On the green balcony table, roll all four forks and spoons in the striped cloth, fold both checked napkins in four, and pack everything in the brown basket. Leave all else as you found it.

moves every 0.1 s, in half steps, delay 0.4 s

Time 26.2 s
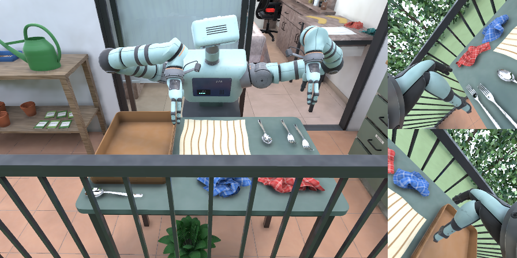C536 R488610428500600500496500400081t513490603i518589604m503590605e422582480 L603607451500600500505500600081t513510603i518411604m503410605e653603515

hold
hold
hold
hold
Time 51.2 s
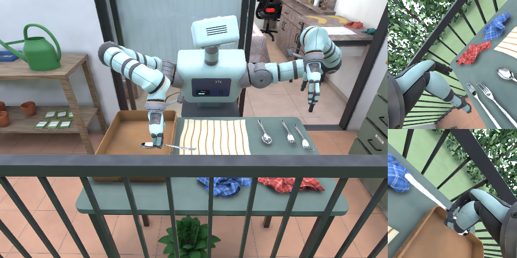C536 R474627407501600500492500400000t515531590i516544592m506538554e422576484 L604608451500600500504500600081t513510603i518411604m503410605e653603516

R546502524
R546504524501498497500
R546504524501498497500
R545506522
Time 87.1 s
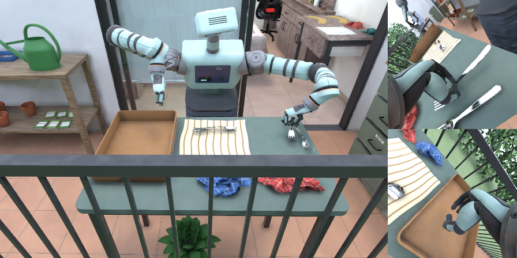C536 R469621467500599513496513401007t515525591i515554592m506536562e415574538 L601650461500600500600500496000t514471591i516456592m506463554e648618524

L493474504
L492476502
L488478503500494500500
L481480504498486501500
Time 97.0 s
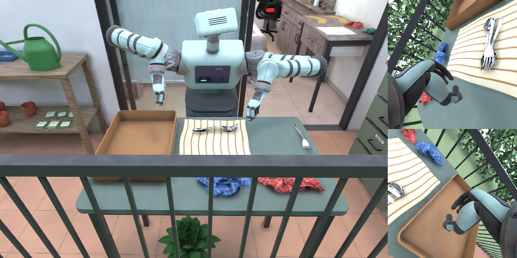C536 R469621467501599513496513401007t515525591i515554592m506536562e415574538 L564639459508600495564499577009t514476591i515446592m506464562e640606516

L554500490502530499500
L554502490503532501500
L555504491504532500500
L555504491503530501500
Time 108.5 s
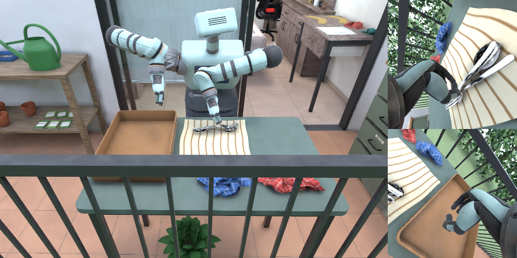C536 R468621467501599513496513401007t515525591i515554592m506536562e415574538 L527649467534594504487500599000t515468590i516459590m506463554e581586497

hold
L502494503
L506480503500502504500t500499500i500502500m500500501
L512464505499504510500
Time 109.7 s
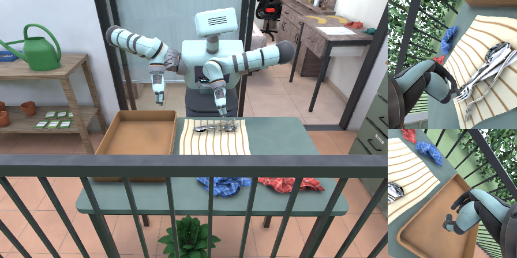C536 R468621467501599513496513401007t515525591i515554592m506536562e415574538 L533640470521598502494499600000t515468590i516459592m506463556e596584499

L559494531505508516500
L559496531505508516500
L537496520
hold
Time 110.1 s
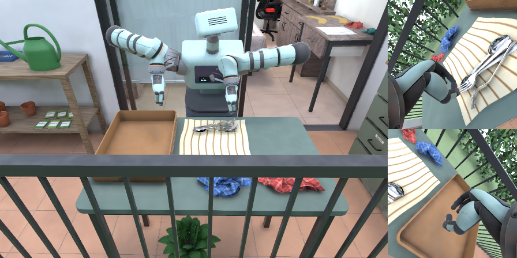C536 R468621467501599513496513401007t515525591i515554592m506536562e415574538 L543639475508600503500497600000t515468590i516458591m506463557e614587504

hold
L498498501
hold
Lt500502503i499497504m499501504
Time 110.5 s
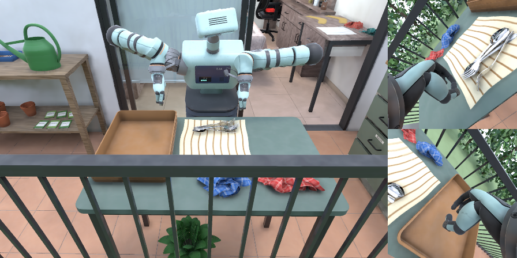C536 R469621467500599513496513401007t515525591i515554592m506536562e415574538 L551639479500600505504495600000t515468590i516458591m506463557e626590510

Lt500514512i498482513m499500519
Lt499528514i499466514m497479541
Lt497537510i501461508m498457543
Lt499528503i503471500m498449528
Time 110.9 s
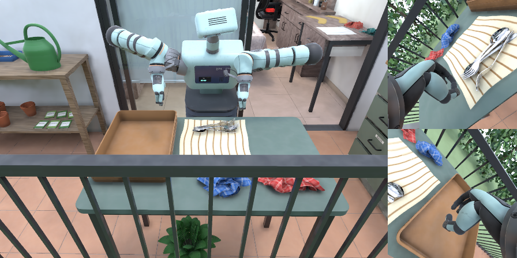C536 R469621467501599513496513401007t515525591i515554592m506536562e415574537 L551639479501600505504495600000t515468591i516458592m506463558e626590510

Lt499518499i503485498m500464509
Li502494498
Lm501493499
hold
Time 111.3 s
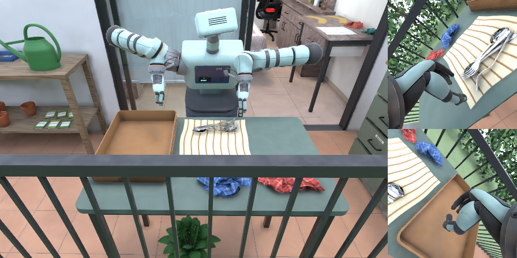C536 R469621467501599513496513401007t515525591i515554592m506536562e415574537 L551639479501600505504495600068t513503605i515417606m503428605e626590510

Rt500497504i499504505m499500504 Lt500501500
Rt500488511i498515512m499501517
Rt500476513i500526512m498519535
Rt499471509i502528507m498547538
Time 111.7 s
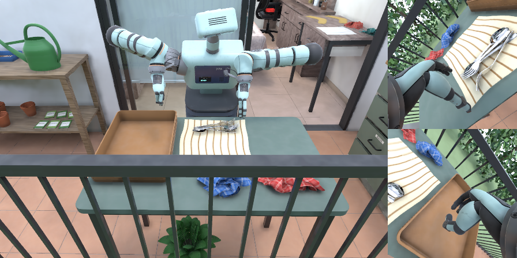C536 R469621467501599513496513401007t515525591i515554592m506536562e415574537 L551639479501600505504495600081t513510603i517411604m504411605e626590510

Rt499477503m498546526
Rt498487499i504509499m500533508
Rt499494499i503503499m501517500
hold
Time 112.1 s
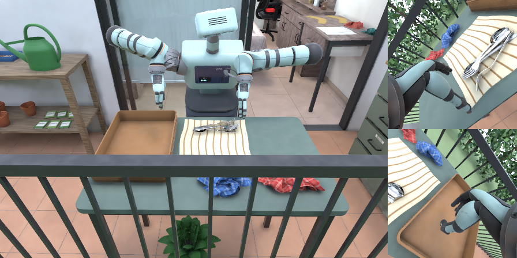C536 R469621467501599513496513401050t515504604i514579606m503552597e415574537 L551639479501600505504495600081t513511603i517411604m504410605e626590510

hold
R521504513t500503501i500498501m500497500 L503500505498500501500t500496501i500505501m500504500
R543512523497500499500t500505502i500497501m500497500 L508506509i500507502m500502500
R550516527496500500500t500516503i500490502m500493500 L508508509498500501500t500485504i500513503m500506501
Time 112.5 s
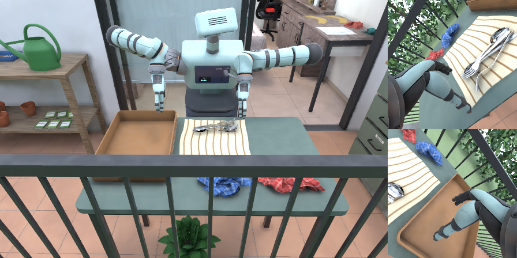C536 R469621467501599513496513401081t513490603i517587605m504588606e415574537 L551639479501600505504495600081t513511603i517411604m504410605e626590510

R548516528t500507501i500498500m500497500 L508508509498500501500t500496501i500506501
R543518526497500499500i500495499m500493500 L508508509498500501500t500493500i500505500m500510500
R539520524496500500500t500501499i500494499m500493500 L507506508497500499500t500494499i500507499m500511500
R536520523t500507499i500492499m500489500 L504508507497500499500i500508499m500511499
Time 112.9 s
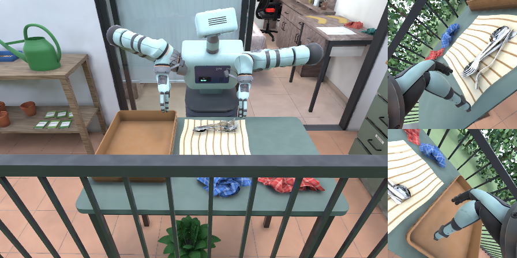C536 R476624471500599512496512401076t513496605i517582606m504585606e417573536 L552640480500600504504496600077t513505605i517418606m504413605e627590510

R531522521497500499500t500508499i500491499m500488499 L504508507498500501500t500494499i500509500m500512500
R525522520497500499500t500509500i500492500m500489500 L504508507498500501500t500492499i500509500m500512500
R523522519497500499500t500509500i500495500m500495500 L503508505498500501500t500490500m500511500
R520524519497500499500t500504500i500495500m500495500e515496487 L502508503497500499500t500490500i500505500m500505500
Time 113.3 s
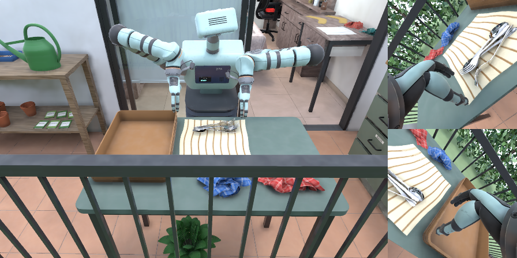C536 R485629476500600509496509401060t513502605i517574606m504577606e421572532 L553643481500600502504498600057t513496605i517428606m504425605e629592511

R514524517496500500500t500503500i500495500m500495500 L500510504497500499500t500490500i500506500m500505500e502516492
R512526516496500500500t500503500 L500510504t500497500i500506500m500504500
R513528515497500499500t500504500i500497500m500496500 L499510503t500496500
R512528516497500499500t500504500 L499510503t500494499i500505499m500502499
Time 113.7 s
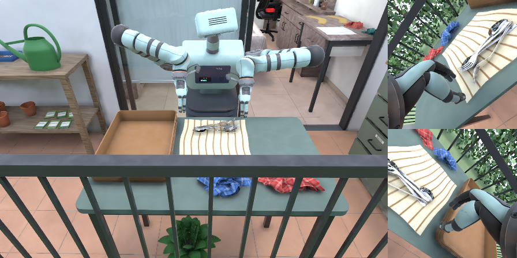C536 R490635479500600507496507400041t513512605i517566605m504567605e424571530 L554645482500600501504499600036t513486605i517437606m504438605e629593511

R511530515496500500500t500506499i500495499m500498499 L499510503t501485496i500510497m500505498
R508532514t501516496i500488497m500494498 L499510503t500498500i500501500m500501500
R508534514497500499500t500504500i500497500m500497500 L501512502t500503501i500497501
R505534513496500500500t500504499i500499500 L500512500
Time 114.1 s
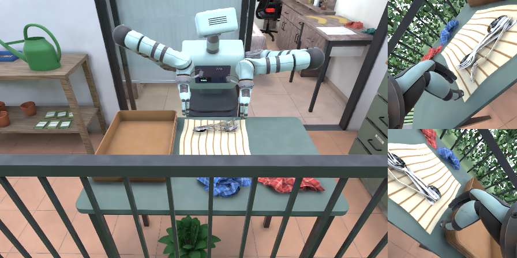C536 R493642482500600504495504400033t513516605i517562605m504561605e426572527 L554648482500600500504500600025t513480605i517443605m504442605e629595510

R502532511t499495501i500504501 L499510503
R501518506t499497501i500502501 L499504503
R499504503499500498500
hold
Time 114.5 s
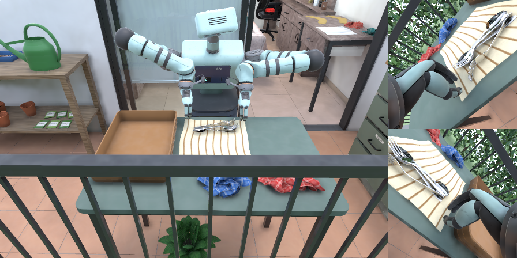C536 R495650485500600501495501400020t513524604i517556605m504558605e429574522 L554652482500600500504500600022t513478604i517444605m504443605e629597509

hold
hold
hold
L498498501
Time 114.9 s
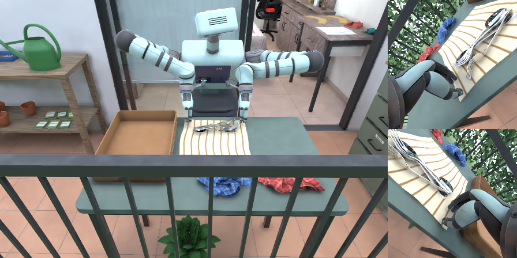C536 R495653485500600500495500400024t513521604i517558606m504558605e429575521 L554652482500600500504500600023t513479605i517443606m504443605e629598509

hold
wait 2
R501502502 L499502503
R500506500 L499506503
R499508498 L499508503
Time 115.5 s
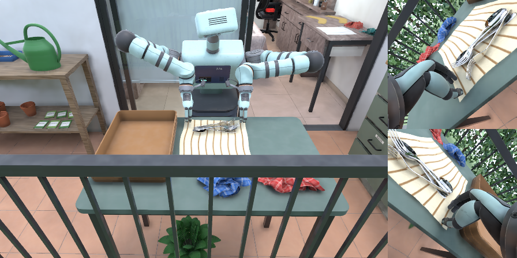C536 R495653485500600500495500400024t513521605i517558606m504558605e429575521 L554653482500600500504500600023t513479605i517443606m504443605e629598509

R499508498 L501508502
R499508498 L501508502
R500508500 L499506503
L499502503
hold
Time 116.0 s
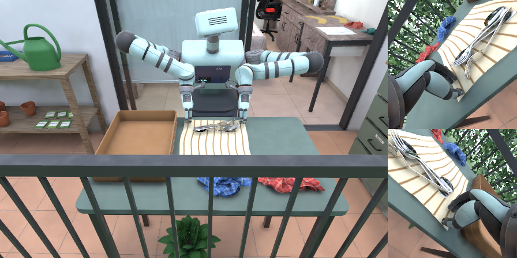C536 R495654485500600500495500400024t513521605i517558606m504558605e430576520 L554655482500600500504500600023t513479605i517443606m504443605e629599508

R501498502
hold
hold
R498500501 L498500501
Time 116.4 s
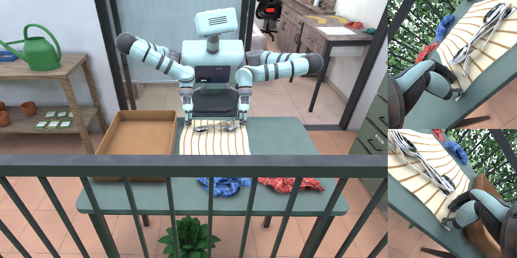C536 R495656484500600500495500400024t513521605i517558606m504558605e430577519 L554656482500600500504500600023t513479605i517443606m504443605e629600508

R498502501 L498504501
Ri501500500
Li501499500
hold
R501502502
Rt500502500i500499500m500498500 Lt500499500
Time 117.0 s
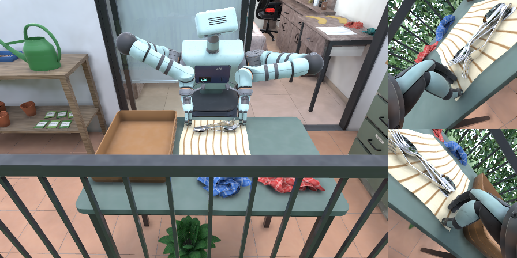C536 R495656484500600500495500400024t513521605i517558605m504558605e430577519 L554656482500600500504500600023t513479605i517443605m504443605e629600508

Rt501507499i500496499 Lt500494499i500503500m500501500
Rt502514497i499491498m500496499 Lt501489497i500506498m500503499
R498502501t502518494i499488496m500495498 Lt501485496i500509498m500504499
Rt501512496i499492498m500496499 Lt501491497i500506498
Rt500502500i500498500m500499501 Lt500497500i500502500
Rt499496502i500502501 Lt500503502i500499501
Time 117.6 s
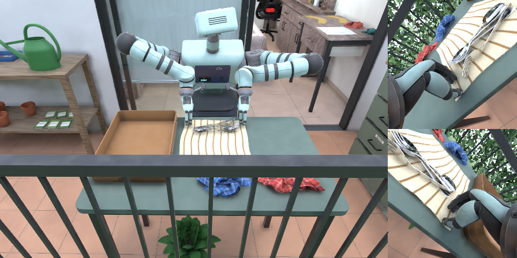C536 R495656484500600500495500400019t513524604i518555605m504556605e430577519 L554656482500600500504500600020t513476604i518444605m504443605e629600508

Lt500499500i500502500m500501500
Ri500501501
Rt500501500i500499500m500499500 Lt500493498i499505499m500503500
Ri500498500 Lt500495499
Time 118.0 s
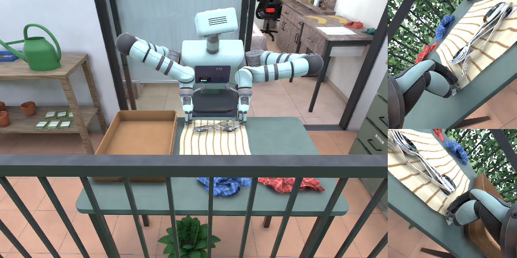C536 R495657484500600500495500400003t514535601i517548603m504552604e430577519 L554657481500600500504500600005t514466602i518450604m504447604e629600508

Rt501508497i500494498m500497499 Lt501489496i499509497m500505499
Rt502514494i500490496m500494498 Lt502485493i500512495m500506498
Rt503520490i500486494m500492497 Lt503480489i500515493m500507497
Rt503521489i499485493 Lt502480490
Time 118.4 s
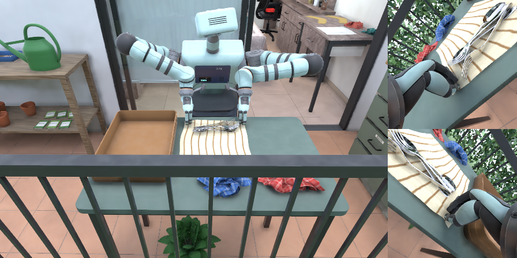C536 R495657484500600500495500400005t513533603i517549604m504552604e430577519 L554657481500600500504500600001t514465602i517452604m504449604e629600508

Rt503521489m500495498 Lt502479489i498517493m500507498
Rm500495498 Lm500506498
Rt503520489i494487494m500494498 Lt502479488i496518492m500504499
Lt502478488i497519492m500504499
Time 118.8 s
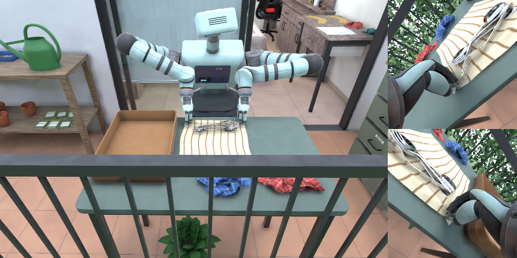C536 R495657484500600500495500400000t514537601i520546603m504547602e430577519 L554657482500600500504500600000t515463602i519452604m504452603e629600508

Rt503520489m500493498 Lt503477487m500504498
Li497519491m500504498
Ri493488494m500492497 Lt503476487m501505498
Rt503521488 L502502503500500500500t503476487
